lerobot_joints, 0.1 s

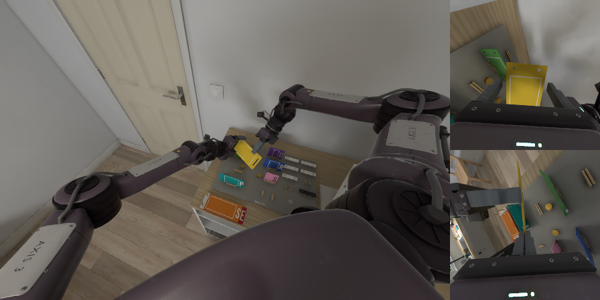R joints 90 72 -109 86 -65 35 92, 450 -349 200, -5 56 -83, 23 -80 -55, 1. L joints 69 -6 -103 59 -14 0 -22, 524 -302 181, 23 -80 -55, 6 -55 83, 96. Torso joints 899. Base. Head -26 52. Camera 125 -37 753, 56 -27 -79, -44 -90 0
{"right_j1.pos": 90.3, "right_j2.pos": 72.1, "right_j3.pos": -109.3, "right_j4.pos": 85.9, "right_j5.pos": -64.8, "right_j6.pos": 34.7, "right_j7.pos": 91.8, "right_grip.pos": 1, "left_j1.pos": 68.5, "left_j2.pos": -6.1, "left_j3.pos": -102.5, "left_j4.pos": 59.1, "left_j5.pos": -14.4, "left_j6.pos": 0.1, "left_j7.pos": -21.5, "left_grip.pos": 87, "t1.pos": 899.1, "forward.pos": 0.0, "left.pos": 0.0, "turn_left.pos": 0.0, "pan.pos": -25.8, "tilt.pos": 51.5}

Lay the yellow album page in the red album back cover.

{"right_j1.pos": 90.3, "right_j2.pos": 72.2, "right_j3.pos": -109.3, "right_j4.pos": 86.0, "right_j5.pos": -64.8, "right_j6.pos": 34.6, "right_j7.pos": 91.8, "right_grip.pos": 0, "left_j1.pos": 68.5, "left_j2.pos": -6.1, "left_j3.pos": -102.6, "left_j4.pos": 59.1, "left_j5.pos": -14.4, "left_j6.pos": 0.1, "left_j7.pos": -21.5, "left_grip.pos": 51, "t1.pos": 899.1, "forward.pos": 0.0, "left.pos": 0.0, "turn_left.pos": 0.0, "pan.pos": -25.8, "tilt.pos": 51.5}
